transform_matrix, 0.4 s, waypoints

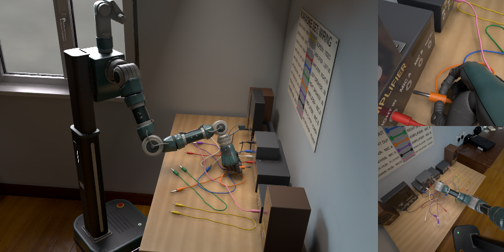R 375 -627 806, 50 -21 -84, -69 -69 -24, 3, tips 18 33 107, 19 57 108, 7 45 62, -11 43 55, -22 42 51. Base. Camera -750 -1524 1767, 59 66 -46, 76 -65 2
matrix: 0.525 -0.685 0.505 0.375 -0.697 -0.687 -0.208 -0.627 0.489 -0.242 -0.838 0.806; gripper: 0.003; thumb: 0.018 0.033 0.107; index: 0.019 0.057 0.108; middle: 0.007 0.045 0.062; ring: -0.011 0.043 0.055; little: -0.022 0.042 0.051
base: 0.000 0.000 0.000

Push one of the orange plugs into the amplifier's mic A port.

matrix: 0.460 -0.750 0.475 0.377 -0.752 -0.613 -0.240 -0.634 0.471 -0.247 -0.847 0.805; gripper: 0.000; thumb: 0.019 0.044 0.102; index: 0.021 0.047 0.103; ring: -0.010 0.042 0.056; little: -0.021 0.042 0.051
